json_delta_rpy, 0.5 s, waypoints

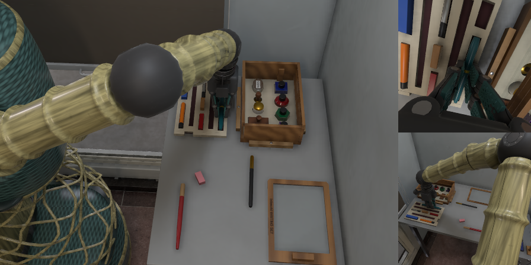R 632 97 29, 0 0 -100, 100 -5 0, 13. Camera 592 -820 1074, -2 62 -78, 100 1 -1

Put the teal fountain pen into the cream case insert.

{"arm": {"position": {"x": 0.5, "y": 0.2, "z": 0.5}, "rotation": {"roll": 0.0, "pitch": 0.0, "yaw": -0.5}, "grip": 0.25}}
